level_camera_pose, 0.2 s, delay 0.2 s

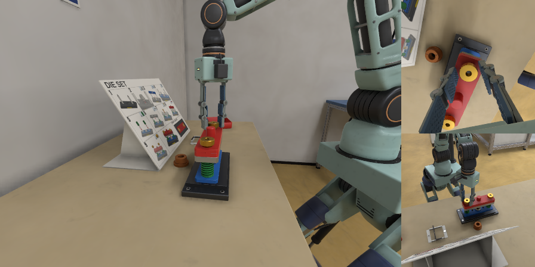R 36 133 543, 0 100 0, 90 0 43, 44. Base. Camera 272, 0 30 95, 100 1 0
R509533386500600500590500543044 B500500500

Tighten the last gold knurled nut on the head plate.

R509533386500600500516500599044
